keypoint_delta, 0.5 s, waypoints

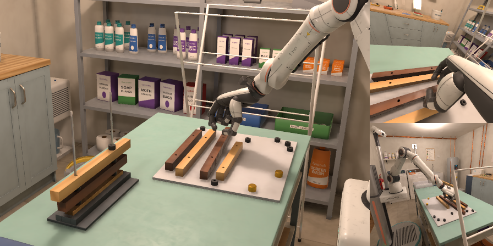R 135 582 1489, -29 94 -20, -57 -1 82, 18, tips 24 39 155, 24 95 156, 9 62 105, -14 57 94, -30 55 85. Base. Camera 664, 1 34 94, 100 -2 0

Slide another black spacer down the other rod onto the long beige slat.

R643536580485501509499501527t500500500i500500500m500500500r500500500l500500500
